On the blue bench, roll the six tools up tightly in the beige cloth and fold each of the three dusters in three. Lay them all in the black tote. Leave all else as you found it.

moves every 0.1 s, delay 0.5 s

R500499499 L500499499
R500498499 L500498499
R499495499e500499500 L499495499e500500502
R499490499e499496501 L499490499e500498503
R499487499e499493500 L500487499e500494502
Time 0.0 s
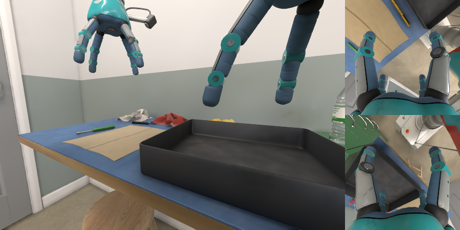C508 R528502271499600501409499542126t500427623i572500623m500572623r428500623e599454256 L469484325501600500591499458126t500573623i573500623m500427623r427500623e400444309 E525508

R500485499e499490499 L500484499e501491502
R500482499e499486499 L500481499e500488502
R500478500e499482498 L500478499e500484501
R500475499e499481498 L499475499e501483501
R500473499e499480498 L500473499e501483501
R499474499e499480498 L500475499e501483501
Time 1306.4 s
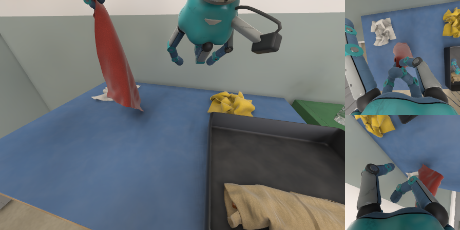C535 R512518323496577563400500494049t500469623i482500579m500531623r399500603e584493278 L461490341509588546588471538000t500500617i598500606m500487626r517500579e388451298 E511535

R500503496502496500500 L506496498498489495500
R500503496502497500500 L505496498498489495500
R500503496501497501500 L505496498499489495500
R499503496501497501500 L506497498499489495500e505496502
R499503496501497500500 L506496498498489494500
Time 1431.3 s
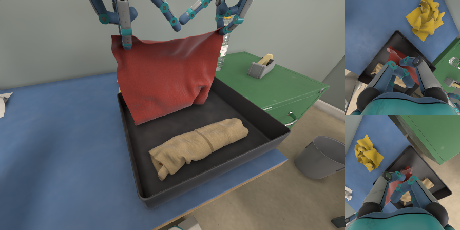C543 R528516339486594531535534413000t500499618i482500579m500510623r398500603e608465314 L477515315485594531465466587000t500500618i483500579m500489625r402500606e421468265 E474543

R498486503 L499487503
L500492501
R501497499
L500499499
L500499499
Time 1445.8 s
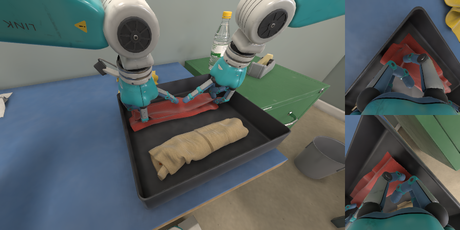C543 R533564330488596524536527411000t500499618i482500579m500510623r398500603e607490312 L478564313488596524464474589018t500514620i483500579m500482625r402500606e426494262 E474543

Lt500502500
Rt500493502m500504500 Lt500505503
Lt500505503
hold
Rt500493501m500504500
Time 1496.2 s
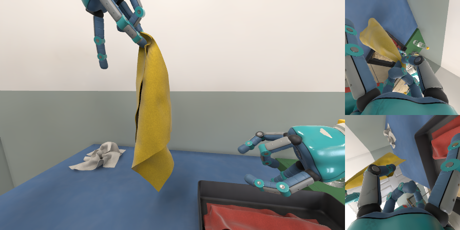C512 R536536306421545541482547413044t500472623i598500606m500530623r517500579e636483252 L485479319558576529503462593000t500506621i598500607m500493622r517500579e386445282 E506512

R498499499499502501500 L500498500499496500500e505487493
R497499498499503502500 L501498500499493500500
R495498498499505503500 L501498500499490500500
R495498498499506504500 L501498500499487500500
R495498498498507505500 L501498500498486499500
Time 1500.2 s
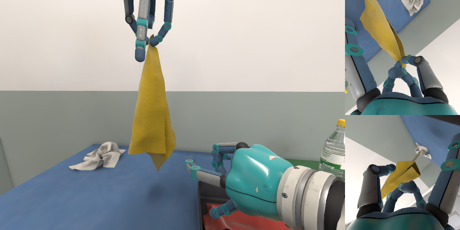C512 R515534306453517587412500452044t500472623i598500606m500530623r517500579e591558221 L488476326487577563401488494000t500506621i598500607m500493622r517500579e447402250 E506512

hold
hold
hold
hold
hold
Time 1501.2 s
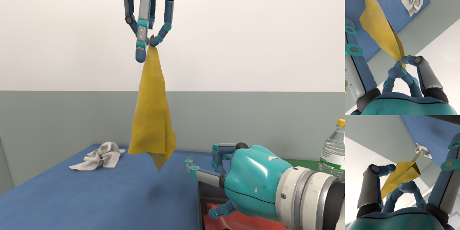C512 R515534306453517587412500453044t500472623i598500606m500530623r517500579e591558221 L488476326487576563401489493000t500505621i598500607m500493622r517500579e447402250 E506512

hold
hold
hold
hold
hold
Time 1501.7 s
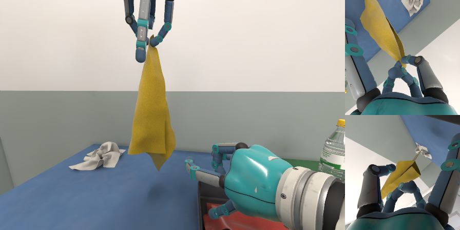C512 R515534306453517587412500453044t500472623i598500606m500530623r517500579e591558221 L488476326487576563401489493000t500505621i598500607m500493622r517500579e447402250 E506512

hold
hold
hold
R499498499501501500500 L500497499500503500500
R498499499503501501500 L500496499500506500500
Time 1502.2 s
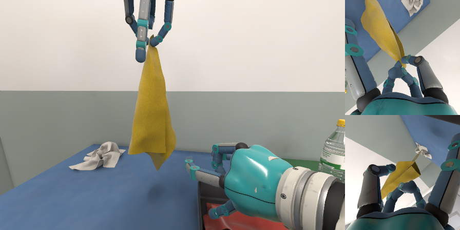C512 R515534306453517587412500453044t500472623i598500606m500530623r517500579e591558221 L488476326487576563401489493000t500505621i598500607m500493622r517500579e447402250 E506512

R494500499505502503500 L499494499500509501500e482499507
R492500500507503504500 L499493499500512502500e474501512
R489499503507503503500 L499492500500513502500e472503513
R488499505506502503500 L500491499499513502500e472504513
R488499506505502503500 L500490499499513501500e472505513
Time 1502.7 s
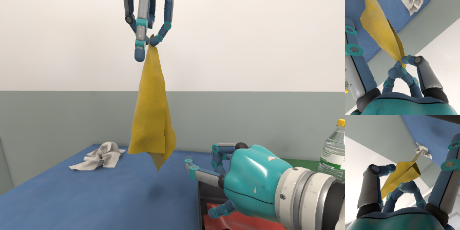C512 R514533306454515587412500453044t500472623i598500606m500530623r517500579e589558220 L488475326490576564401489498000t500505621i598500607m500493622r517500579e445402250 E506512

R488499507504502502500 L500489500500512501500e472507513
R488499508502502501500 L499484500500510500500e474508511
R490499509502502501500 L499480500500508499500e478505506
R490498509 L500477499500506498500
R489499509502501500500 L500476499500505498500
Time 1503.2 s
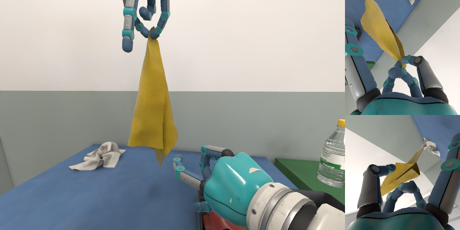C512 R509533308457502590410500457044t500472623i598500606m500530623r517500579e579561214 L488471326503577564403485521000t500506621i598500607m500493622r517500579e430403257 E506512

R490499508502502501500 L500478499500504498500
R491499507 L500481500499503498500
R493499505501501500500 L501485499500502499500
R496498504 L501489500500501500500
R498499501 L500494499500501500500
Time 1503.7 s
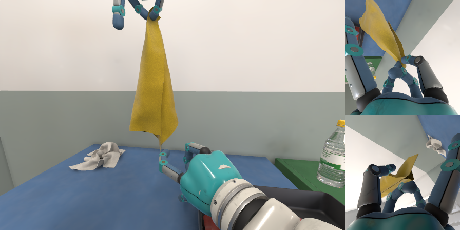C511 R502532314460497592408500460044t500472623i598500606m500530623r517500579e570560216 L489459327514576563408487536000t500506621i598500607m500493622r517500579e419405259 E506512

hold
hold
hold
hold
hold
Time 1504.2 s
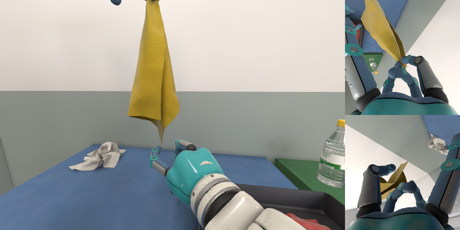C511 R500532316461495592408500461044t500472623i598500606m500530623r517500579e565560217 L489453327517577562409489539000t500506621i598500607m500493622r517500579e417405259 E506512

hold
hold
hold
hold
hold
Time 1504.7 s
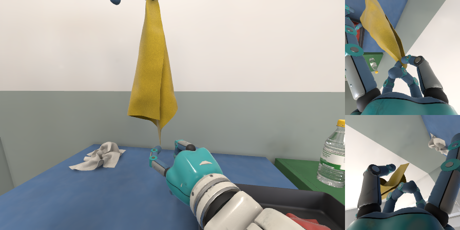C511 R500532316461495592408500461044t500472623i598500606m500530623r517500579e565560217 L489453327517577562409489539000t500506621i598500607m500493622r517500579e416405259 E506512

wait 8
R500498500e507500507
Re518499517
R500498500500500501500e525497524
Re526494528
R499498499e526491530
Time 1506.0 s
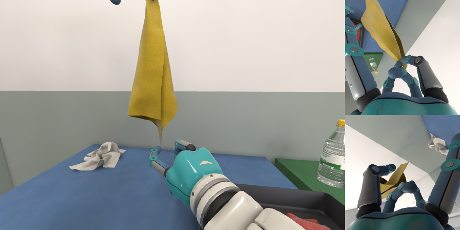C511 R500532316461495592408500461044t500472623i598500606m500530623r517500579e565560217 L489453327517577562409489539000t500506621i598500607m500493622r517500579e417405259 E506512

Re525488531
R499498500501502500500e514491523 L500498499
R498497500502504500500 L500497499
R496495500502506500500 L500496499
R494493500503509501500 L500494499
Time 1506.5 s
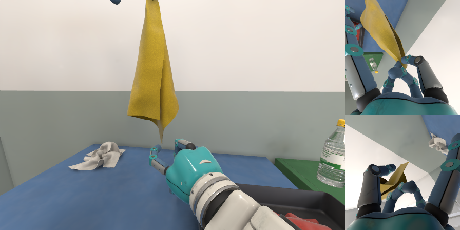C512 R499533316461495592408500461044t500472623i598500606m500530623r517500579e576559229 L488454326517577562409489539000t500506621i598500607m500493622r517500579e416406259 E506512

R493493501504511501500 L500494499
R492493501504511501500 L500495499
R493493501504511501500 L500495500
R493493501504511501500 L500494500
R493493502504510501500 L500494499
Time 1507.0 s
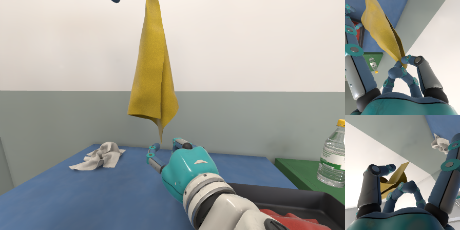C512 R498532316468492594405500468044t500472623i598500606m500530623r517500579e574558233 L488453326517577562409489539000t500506621i598500607m500493622r517500579e416406259 E506512

R494493504503509500500e484495509 L500494499
R496494506502506500500e492494515 L500494499
R498495509e498494515 L500495500
R499496511e502495515 L500494499
R499497511e503494515 L500494499
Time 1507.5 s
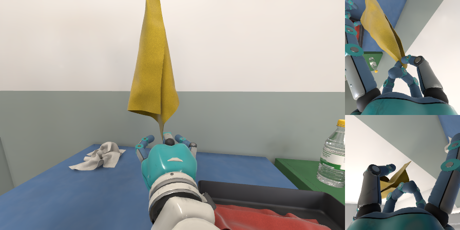C512 R494528317489484598401500488044t500472623i598500606m500530623r517500579e559558232 L488451326517577562409489539000t500506621i598500607m500493622r517500579e416406259 E506512

R500497510e503494514 L500494499
R500497509e503494514 L500495499
R500497508e502496511 L500496499
R499497506 L500496499
hold
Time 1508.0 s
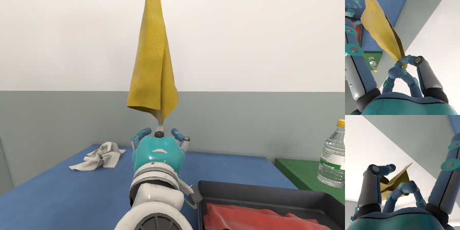C512 R493526322496481598400500495044t500472623i598500606m500530623r517500579e558554240 L488449326517577562409489539000t500506621i598500607m500493622r517500579e416406258 E506512

R500498500
hold
R500499500
Rt500502500m500499500
Rt500505502m500496501
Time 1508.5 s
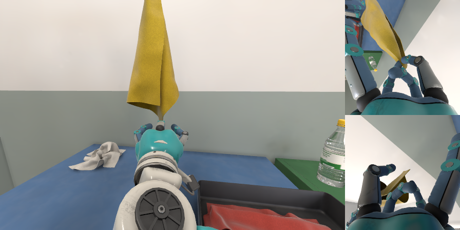C512 R493525327496481598400500496044t500472623i598500606m500530623r517500579e558552245 L488447326517577562409489539000t500506621i598500607m500493622r517500579e416406258 E506512

Rt500506501
Rt500506501m500496501
Rt500507501m500496501
Rt500507501m500496501
Rt500508500m500496501
Rt500510498m500496501
Rt500512496m500495500
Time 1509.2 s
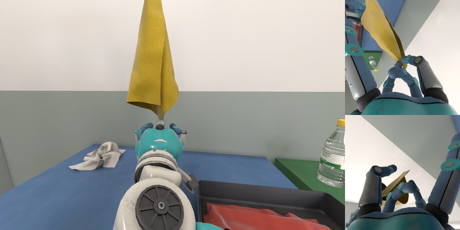C512 R493525327496481598400500496037t500477624i598500606m500527624r517500579e558552245 L488447326517577562409489539000t500506621i598500607m500493622r517500579e416406258 E506512

Rt500511496m500494499
Rt500507497m500493498
Rm500493498
Rt500502498m500493498
Rm500494499
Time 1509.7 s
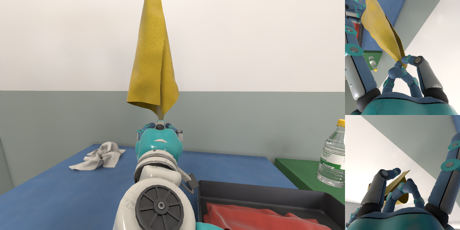C512 R493525327496481598400500495017t500491623i598500606m500521626r517500579e558552245 L488447326517577562409489539000t500506621i598500607m500493622r517500579e416406258 E506512

Rm500494498
Rt500501499m500493498
Rm500493497
Rt500502498m500493497
Rm500492497
